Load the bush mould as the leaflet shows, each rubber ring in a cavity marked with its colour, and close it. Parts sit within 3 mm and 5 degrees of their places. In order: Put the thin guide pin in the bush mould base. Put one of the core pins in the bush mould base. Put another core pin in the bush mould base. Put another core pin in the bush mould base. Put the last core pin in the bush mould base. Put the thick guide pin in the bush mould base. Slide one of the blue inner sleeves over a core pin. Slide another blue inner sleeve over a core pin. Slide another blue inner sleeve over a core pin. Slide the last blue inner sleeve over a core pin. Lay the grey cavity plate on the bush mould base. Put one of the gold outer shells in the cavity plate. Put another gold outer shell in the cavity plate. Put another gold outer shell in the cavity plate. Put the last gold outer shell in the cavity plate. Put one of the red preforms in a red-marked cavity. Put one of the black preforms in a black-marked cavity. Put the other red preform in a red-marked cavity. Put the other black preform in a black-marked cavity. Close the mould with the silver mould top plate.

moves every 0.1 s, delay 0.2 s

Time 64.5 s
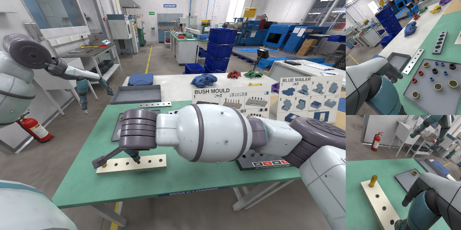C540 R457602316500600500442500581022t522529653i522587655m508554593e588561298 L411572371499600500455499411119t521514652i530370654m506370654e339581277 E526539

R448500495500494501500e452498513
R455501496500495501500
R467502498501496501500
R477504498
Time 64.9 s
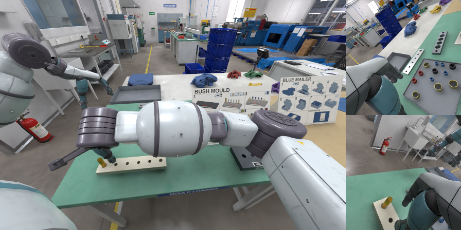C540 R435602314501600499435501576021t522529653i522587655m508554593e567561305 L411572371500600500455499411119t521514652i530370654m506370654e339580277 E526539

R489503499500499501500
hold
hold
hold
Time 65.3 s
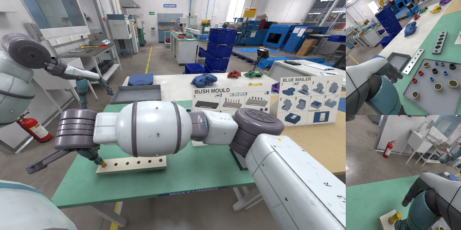C540 R424603314500600500432500573021t522529653i522587655m508554593e557561307 L411572371500600500455500411119t521514652i530370654m506370654e339581277 E526539

hold
R500509501t500504500i501496500
R501517501t500508500i501493500
R501521501t500510500i501490500
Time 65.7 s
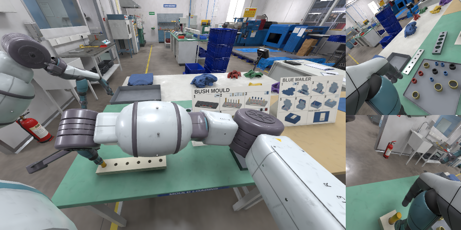C540 R424603314500600500432500573021t522529653i522587655m508554593e557561307 L411572371500600500455500411119t521514652i530370654m506370654e339581277 E526539

R501517500t500511500i501489500
R500511500t500502499i500497499
Rt500506498i501494498m500500498
Rt500510497i501491497m500499496
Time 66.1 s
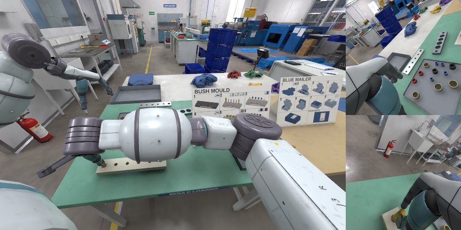C540 R424609314500600500432500573009t522537653i523579655m508554593e558566306 L411572371500600500455500411119t521514652i530370654m506370654e339581276 E526539

R500500500t501512497i502489497
Rm500500496
R500499500m500500496
R500495500m500500496
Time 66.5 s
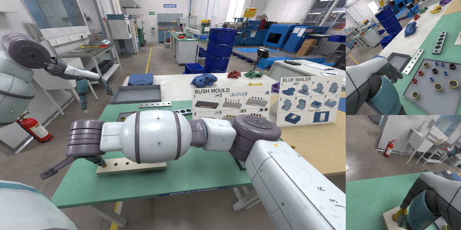C540 R424611314500600500432500573003t521541653i524575654m508554590e558566306 L411572371500600500455500411119t521514652i530370654m506370654e339581276 E526539

R500491500m500500496
R500485500e500489502
R502482500m500500496e502488502
R512482501500501500500e511488501
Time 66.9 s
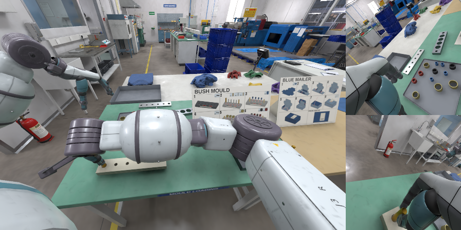C540 R425609314500600500432500573002t521541653i525574654m508554585e558566306 L411572371500600500455500411119t521514652i530370654m506370654e339581276 E526539

R526486501500503500500m500501497
R541489504500505500500
R551491504500506500500
R557494504500507500500m500501498e552497486
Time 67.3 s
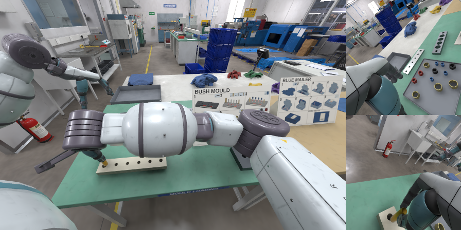C540 R429603314500600500433500574002t521541653i525574654m509554581e563561306 L411572371500600500455500411119t521514652i530370654m506370654e339581276 E526539

R558495504500507500500e554495483
R558496504499507499500e554496480
R558497505499507499500e553496477
R559498505499507499500
